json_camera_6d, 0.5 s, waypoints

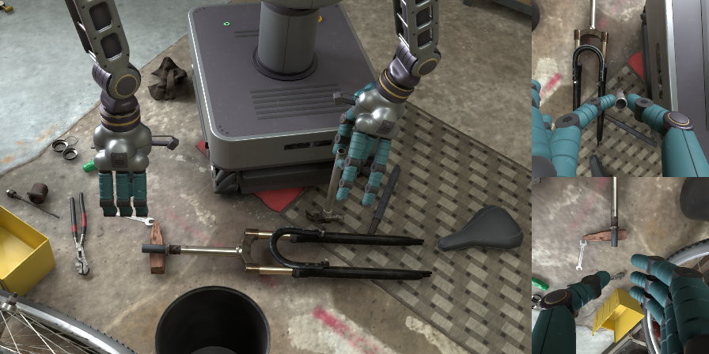R -334 50 1412, -9 74 67, 8 68 -73, 39, tips 0 -35 231, 37 32 235, 0 32 235, -37 32 234. L 200 -58 1523, -40 62 68, -10 -76 64, 16, tips 0 24 231, 37 -153 216, 0 -20 234, -37 -153 216. Camera 1402, 7 -64 -76
{"right": {"position": [-0.334, 0.050, 1.412], "rotation": [0.993, 0.012, 0.117, 0.078, 0.675, -0.734], "gripper": 0.039, "thumb": [0.000, -0.035, 0.231], "index": [0.037, 0.032, 0.235], "middle": [0.000, 0.032, 0.235], "ring": [-0.037, 0.032, 0.234]}, "left": {"position": [0.200, -0.058, 1.523], "rotation": [-0.911, -0.186, -0.369, -0.102, -0.764, 0.637], "gripper": 0.016, "thumb": [0.000, 0.024, 0.231], "index": [0.037, -0.153, 0.216], "middle": [0.000, -0.020, 0.234], "ring": [-0.037, -0.153, 0.216]}}

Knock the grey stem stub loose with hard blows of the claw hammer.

{"right": {"position": [-0.334, 0.051, 1.412], "rotation": [0.996, 0.082, 0.037, -0.028, 0.677, -0.735], "gripper": 0.046, "thumb": [0.000, -0.039, 0.231], "index": [0.037, 0.036, 0.235], "middle": [0.000, 0.036, 0.235], "ring": [-0.037, 0.036, 0.234]}, "left": {"position": [0.200, -0.060, 1.522], "rotation": [-0.911, -0.185, -0.369, -0.102, -0.765, 0.636], "gripper": 0.001, "thumb": [0.000, 0.006, 0.224], "index": [0.037, -0.131, 0.229], "middle": [0.000, 0.007, 0.222], "ring": [-0.037, -0.132, 0.228]}}
